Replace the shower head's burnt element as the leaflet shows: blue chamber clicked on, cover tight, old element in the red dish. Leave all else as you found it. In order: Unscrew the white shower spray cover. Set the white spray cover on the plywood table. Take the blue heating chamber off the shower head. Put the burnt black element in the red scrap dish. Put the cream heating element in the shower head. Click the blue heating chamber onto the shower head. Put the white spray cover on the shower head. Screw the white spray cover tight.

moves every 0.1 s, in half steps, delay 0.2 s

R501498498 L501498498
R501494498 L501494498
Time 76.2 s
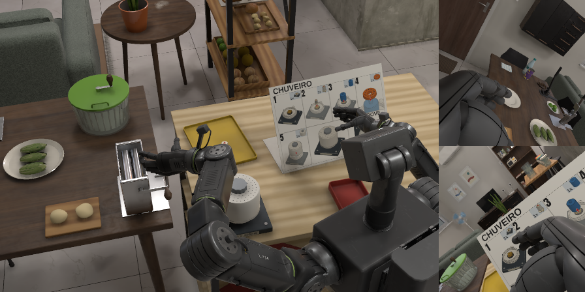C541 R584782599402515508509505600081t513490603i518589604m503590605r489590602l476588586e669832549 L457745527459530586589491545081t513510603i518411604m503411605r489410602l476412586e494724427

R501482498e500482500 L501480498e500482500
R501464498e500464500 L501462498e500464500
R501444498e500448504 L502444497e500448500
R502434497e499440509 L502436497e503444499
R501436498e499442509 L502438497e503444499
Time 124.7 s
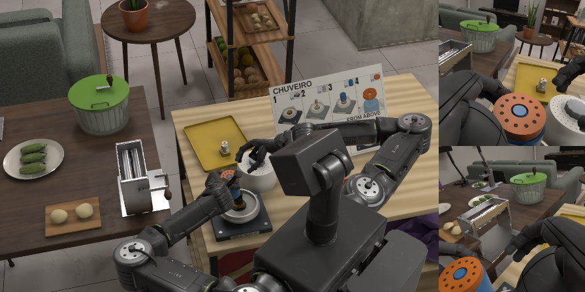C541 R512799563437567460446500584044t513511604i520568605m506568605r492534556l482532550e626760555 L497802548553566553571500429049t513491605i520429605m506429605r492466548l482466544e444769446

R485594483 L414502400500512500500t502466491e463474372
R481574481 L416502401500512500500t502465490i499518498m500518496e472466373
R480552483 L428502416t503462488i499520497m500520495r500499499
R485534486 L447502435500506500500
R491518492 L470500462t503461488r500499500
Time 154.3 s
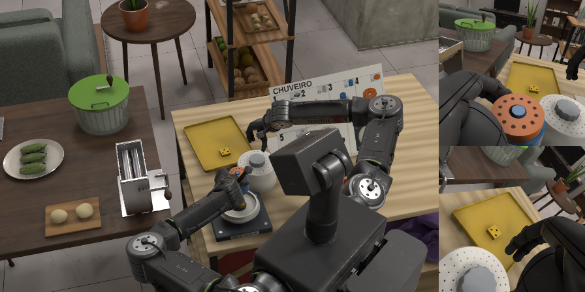C541 R524809604499600500440500580046t513510604i520568605m506568605r491533555l482533550e610752564 L507806560551566555573501431049t513491604i520429605m505429606r491464547l482465542e454773461

hold
hold
hold
R500498496
hold
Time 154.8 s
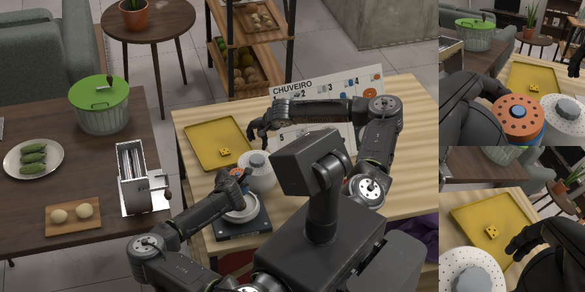C541 R524809604500600500440500580046t513510604i520568605m506568605r491533555l482533550e609752564 L507806559551566555573501431049t513491604i520429605m505429606r491464547l482465542e454774461

R500498493
hold
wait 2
L499516497493500507500
L499534497487500513500
L499554497487500513500
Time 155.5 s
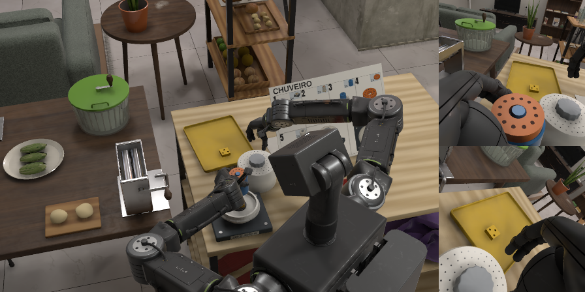C541 R524809604500600500440500580046t513510604i520568605m506568605r491533555l482533550e609752564 L507807559551567555573501431049t513491604i520429605m505429606r491464547l482465542e454774461

L500562496e513520509
L500558496e511528502
L500548496e509526501
L499536497e507522500
L499526497
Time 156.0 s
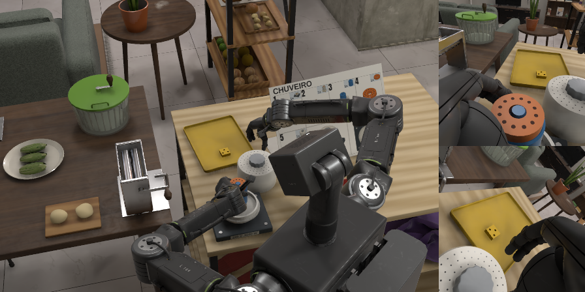C541 R524809604500600500440500580046t513510604i520568605m506568605r491533555l482533550e609752564 L507819559547572551573501431049t513491604i520429605m505429606r491464547l482465542e457777462

L499518497
L502514497
L502512497t502462488i498520497m500520495
L501512498
L499516497
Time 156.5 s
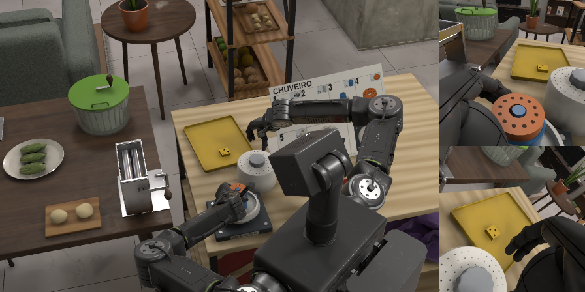C541 R524809604500600500440500580046t513510604i520568605m506568605r491533555l482533550e609752564 L507823559547572551573501431049t514491604i520429605m506429606r491464547l482465542e457780462

L501518498
L499518497
L500514500
L500508500
L500502500
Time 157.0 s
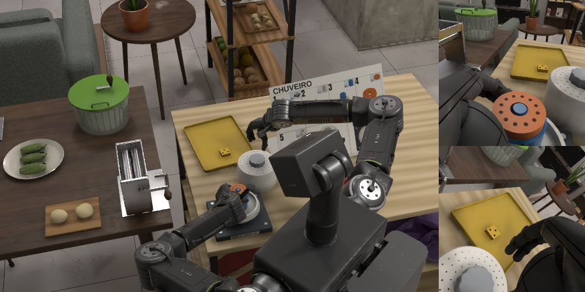C541 R524809604500600500440500580046t513510604i520568605m506568605r491533555l482533550e609752564 L507824559547572551572502431049t516491604i521429605m507429605r491464547l482465542e458781462

L500496500
L501490498
hold
L501492498t502461489i498518498m499519495
hold
hold
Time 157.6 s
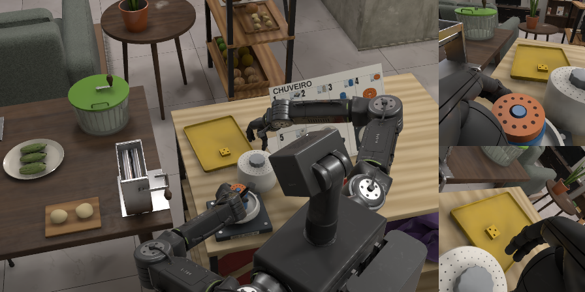C541 R524809604500600500440500580046t513510604i520568605m506568605r491533555l482533550e609752564 L507823559547573551573501431049t513491604i520430605m506429606r491464547l482465542e457781462

hold
L500498496t505461488i499518497m500518495
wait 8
Rt500495500i500506500m500506500 L499496497t502480497i499509499m500510498
Rt500492500i500509500m500509500 L499494497500498500500t499500500i500501500m500501500
Lt500501500i500499500m500499500
Lt500501500i500499500m500498500
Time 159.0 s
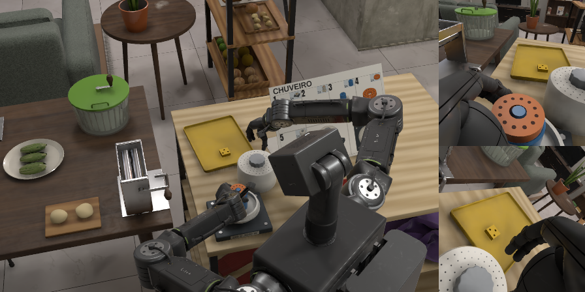C541 R524809604500600500440500580051t512507604i520572606m506571605r491533555l482533550e610752564 L507823559547572551573501431050t514492604i520429605m505429606r491464547l482465542e457781462

L502496497500498500500t501501500i500498500m500498500
Lt501501500i500497500m500497500
Lt500509499i500492500m500493500r500500501l500501503
L499498497500498500500t500511500i500487500m500488500r500502505l500501502
L495484492t499510500r500501504l501502505
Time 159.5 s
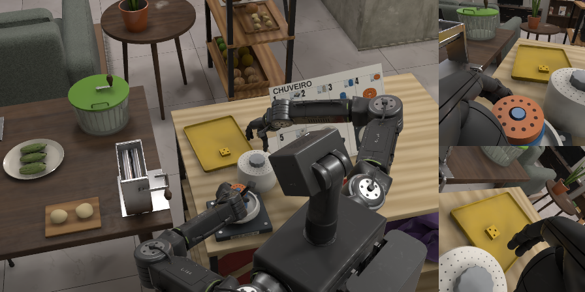C541 R524809604500600500440500580063t512502604i520577605m506577605r491533555l482533550e609752564 L507822559546573551574501432057t514495604i520426605m505425606r491464547l482465542e458781462

L491466487501500498500t500504500i500496499m500495499l500501502
L483440482501502498500i500502500m500501499r500500502
L478422479502502501500t500499500m500502500l500500501e470450483
L469410478503500507500r500500502e469438482
L462404481506496513500r500500502e472432484
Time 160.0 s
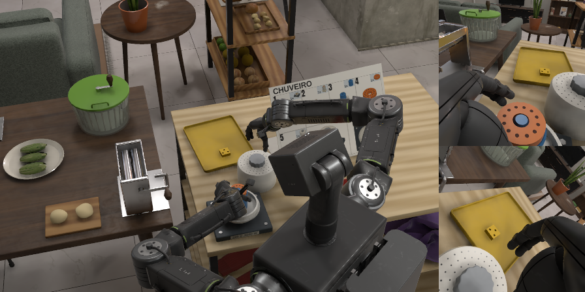C541 R524809604500600500440500580063t512502604i520577605m506577605r491533555l482533550e609752564 L505816558546572552574501433077t513505604i520416605m505416605r491466552l481467546e454776460

L453398484509492523500l500500501e476432485
L448392485511488528500r500500502l500500501e479428484
L442386487513486532500l500500501e482426484
L440384486513484532500l501500501e488426485
L439384487512484534500r500501501l501500501e493424486
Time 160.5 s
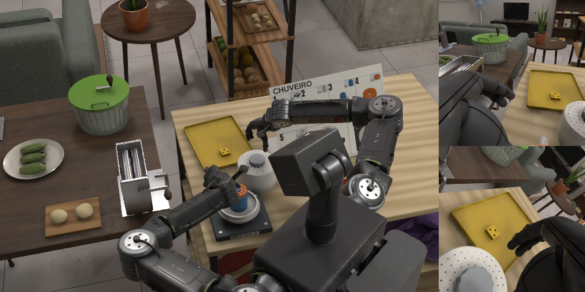C541 R524809604500600500440500580063t512502604i520577605m506577605r491533555l482533550e609752564 L496795554534575557576514436076t513505604i520416605m505417605r492466555l481467548e449761456

L439384487512484534500e493426481
L439384487512484534500l500500501e497428482
L439386487510484533500e498428477
L439386487509484534500e506412475
L439386487509484534500e512406474
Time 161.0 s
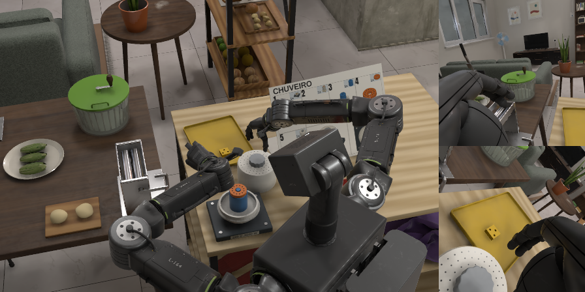C541 R524809604500600500440500580063t512502604i520577605m506577605r491533555l482533550e609752564 L482771552509574566576538447076t513505604i520416605m505417605r492466556l482467550e447746452

L439386487509484534500e519398470
R499502497 L441388488509484534500e521410471
R499528497 L450404489508486529500e518434479
R497550498500498500500 L463428491505490522500
R497548498 L478458493
